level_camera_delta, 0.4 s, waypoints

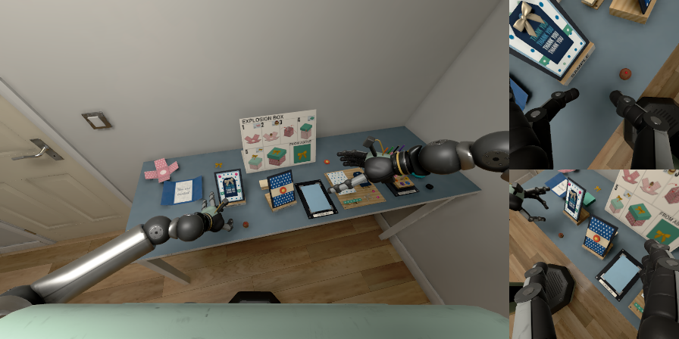R 273 450 360, -61 70 37, 51 -1 86, 126, tips 0 -75 145, 23 74 147, 0 74 147, -23 74 147. L -121 681 322, 27 80 53, 68 23 -69, 42, tips 0 31 145, 23 -103 129, 0 -28 146, -23 -103 129. Base. Head 0 50. Camera 797, 0 77 64, 100 0 0

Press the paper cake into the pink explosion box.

R501500500500500500500i500500500r500500500 L561547482493476483501t500500500i500500500m500499500r500500500 B500500500
